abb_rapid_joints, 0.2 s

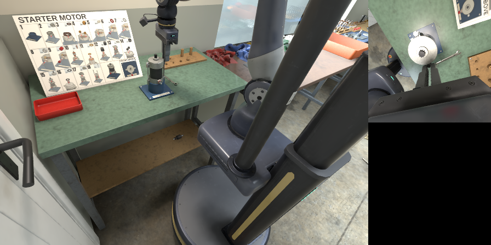R joints -23 24 88 0 68 -64, 446 168 1006, 0 0 -100, 100 -4 0, 9. Torso joints 481. Base. Camera -227 519 1353, 59 -43 -69, -51 -85 9
MoveAbsJ [-23.4,23.7,88.1,0.1,68.2,-64.3], vmax, fine, tool0;
g_MoveTo 8.9;
Set_torso [481.3];
Set_base [0.0,0.0,0.0];

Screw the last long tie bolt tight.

MoveAbsJ [-23.7,23.3,88.5,0.1,68.2,-41.3], vmax, fine, tool0;
g_MoveTo 5.9;
